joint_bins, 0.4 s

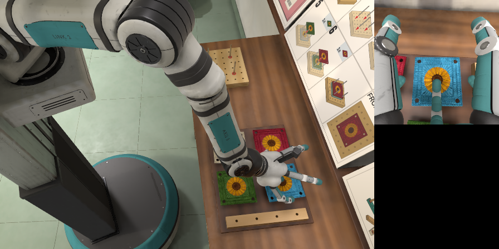R joints 42 71 93 -42 -32 160, 606 -376 882, 69 -16 -70, -68 -44 -58, 115, tips 0 -93 146, 86 -28 147, 42 58 147, -19 26 149, -68 -22 147. Torso joints 888. Camera 242 -611 1755, 14 51 -85, 93 -37 -6

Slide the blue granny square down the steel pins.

128 128 128 128 128 128 176 128 128 128 128 128 128 128 128 128 132 123 127 128 128 128 128
